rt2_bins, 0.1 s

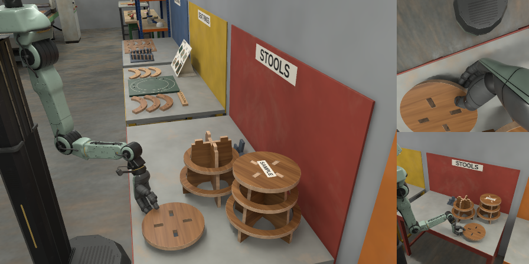R 508 -295 49, 58 -67 -46, -30 35 -89, 36, tips 19 29 149, 31 84 150, 8 83 150, -13 48 80. Base. Camera 636 -1380 976, 6 88 -46, 100 -7 -2

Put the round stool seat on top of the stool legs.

0 132 124 128 128 128 128 180 128 130 129 128 126 128 128 127 128 128 128 128 128 128 128
